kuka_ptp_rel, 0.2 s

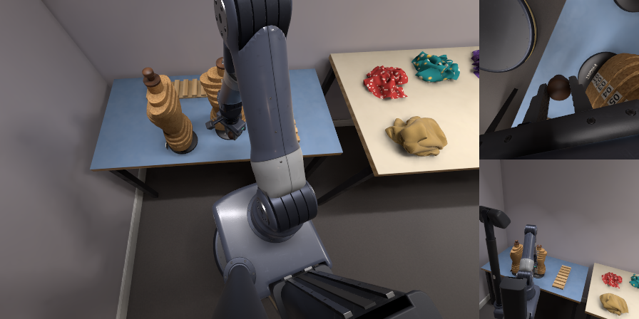R joints -3 44 108 0 24 -115, 430 19 173, 5 0 -100, 88 48 4, 32. Torso joints 573. Base. Camera -1 134 876, 40 -14 -91, -33 -94 0

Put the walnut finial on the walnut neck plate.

PTP_REL {A1 0.83, A2 -7.01, A3 -0.81, A4 0.55, A5 7.87, A6 -5.48}
GRIP(0.2)
